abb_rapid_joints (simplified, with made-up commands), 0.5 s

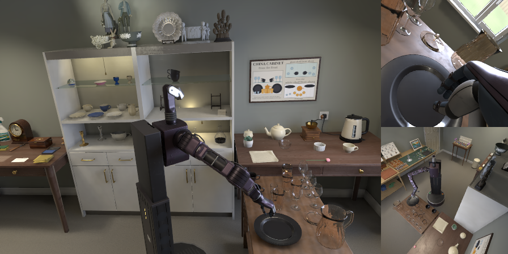R joints 48 71 -96 101 10 -51 111, 418 -392 797, 5 -2 -100, 82 -56 5, 12, tips 13 27 104, 18 52 105, 3 52 105, -11 52 102, -23 54 92. Torso joints 727. Base. Camera -504 -1275 1790, 44 83 -35, 87 -49 -6
MoveAbsJ [48.0,71.1,-96.0,100.7,9.6,-50.9,110.9], v10, fine, tool0;
g_MoveTo 12.3;
Set_thumb [12.6,26.9,104.4];
Set_index [17.7,51.6,105.3];
Set_middle [3.3,51.9,105.3];
Set_ring [-10.5,51.9,101.9];
Set_little [-22.9,54.3,91.6];
Set_torso [727.1];
Set_base [0.0,0.0,0.0];

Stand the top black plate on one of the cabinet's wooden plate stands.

MoveAbsJ [43.8,66.5,-95.6,93.6,5.5,-48.3,114.8], v80, fine, tool0;
g_MoveTo 12.4;
Set_thumb [13.0,26.5,104.5];
Set_index [18.0,51.4,105.3];
Set_middle [3.6,51.4,105.1];
Set_ring [-10.5,51.8,101.9];
Set_little [-22.9,54.8,91.7];
Set_base [0.0,0.1,0.0];
